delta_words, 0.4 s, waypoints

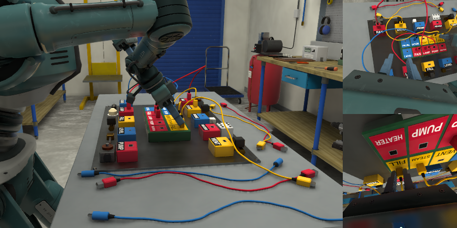R 24 272 893, 55 83 8, -15 0 99, 18. L -118 134 1174, 55 82 -13, -23 0 -97, 36. Base. Camera 336, 0 27 96, 100 0 0

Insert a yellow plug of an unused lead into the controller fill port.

R right 1 up 2 tipleft 1 close 18 L right 2 down 1 away 1 tipaway 0 B500500500
